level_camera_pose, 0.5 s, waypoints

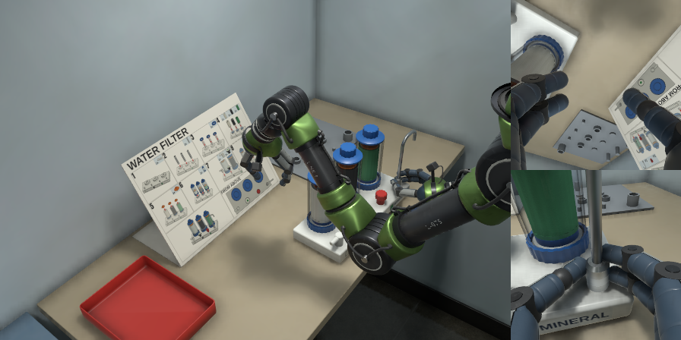R 345 914 1132, -60 23 77, 78 -5 62, 12, tips 0 -15 144, 12 12 145, -12 17 145. L -12 759 980, 12 98 18, -95 6 29, 49, tips 0 34 146, 12 -33 146, -12 -32 147. Base. Camera 1774, -4 60 80, 100 6 0
R586728533440523577578495562012t500500500i500500500m500500500 L497690495512598518405506529049t500500500i500500500m500500500 B500500500

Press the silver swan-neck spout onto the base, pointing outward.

R588728532440523577578495562025t500492500i500509500m500507500 L497690495512598518405506529050
